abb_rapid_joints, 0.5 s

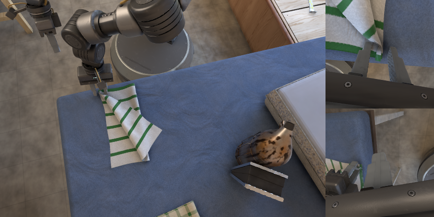R joints 110 16 -126 113 -41 -13 -142, 536 -73 122, 32 26 -91, -52 -75 -40, 0. L joints 93 8 -119 89 -64 -9 32, 567 108 21, 21 7 -97, 65 -76 8, 28. Torso joints 589. Camera 772 462 803, -32 -14 -94, -49 87 4
T_ROB_R: MoveAbsJ [109.8,16.0,-125.6,113.0,-41.1,-13.3,-141.5], vmax, fine, tool0;
T_ROB_R: g_MoveTo 0.0;
T_ROB_L: MoveAbsJ [93.0,7.9,-118.7,88.8,-64.0,-9.3,32.1], vmax, fine, tool0;
T_ROB_L: g_MoveTo 28.1;
Set_torso [589.3];

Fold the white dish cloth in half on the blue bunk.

T_ROB_R: MoveAbsJ [109.7,15.8,-125.6,112.9,-41.1,-13.4,-141.5], vmax, fine, tool0;
T_ROB_R: g_MoveTo 0.2;
T_ROB_L: MoveAbsJ [97.4,10.7,-117.6,92.6,-66.5,-6.2,35.3], vmax, fine, tool0;
